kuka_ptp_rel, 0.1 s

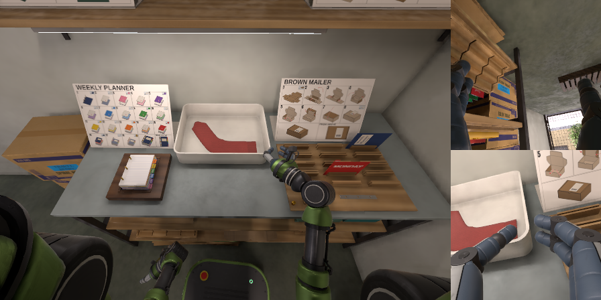R joints 2 -13 136 52 -64 67, 545 -148 963, 92 5 -40, 1 -99 -10, 21, tips 0 -19 145, 12 18 146, -12 19 146. L joints 2 -22 69 -42 -88 -1, 159 365 461, 9 49 -87, -89 44 16, 126, tips 0 75 145, 12 -74 147, -12 -74 147. Torso joints 524. Base. Head 6 53. Camera 105 8 1522, 60 6 -80, 10 -100 0

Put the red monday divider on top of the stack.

R: PTP_REL {A1 1.89, A2 1.62, A3 0.50, A4 -2.37, A5 -1.82, A6 6.51}
R: GRIP(20.7)
